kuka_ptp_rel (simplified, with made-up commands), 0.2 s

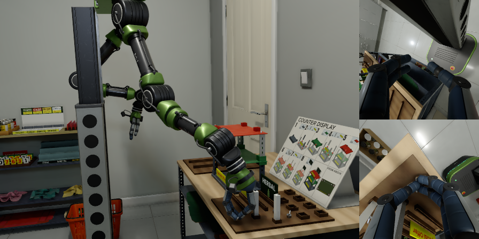R joints 62 21 54 23 -44 140, 359 -684 37, -6 4 -100, -83 55 7, 0, tips 0 -7 143, 12 6 144, -12 4 145. L joints -3 -52 132 1 -98 -84, 75 128 163, -21 -64 -74, -25 77 -60, 32, tips 0 25 145, 12 -24 147, -12 -24 146. Torso joints 786. Base. Camera 18 -1551 474, 19 97 -14, 98 -19 -3

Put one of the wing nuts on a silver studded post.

R: PTP_REL {A1 0.37, A2 -4.11, A3 10.56, A4 2.40, A5 -3.60, A6 0.13}
R: SET_thumb({thumb_x 0.0, thumb_y -6.7, thumb_z 5.8})
R: SET_index({index_x 0.0, index_y 4.7, index_z 3.6})
R: SET_middle({middle_x 0.0, middle_y 5.8, middle_z 4.1})
L: PTP_REL {A1 0.21, A2 -0.01, A3 -0.01, A4 -0.05, A5 0.02, A6 -0.21}
L: GRIP(32.3)
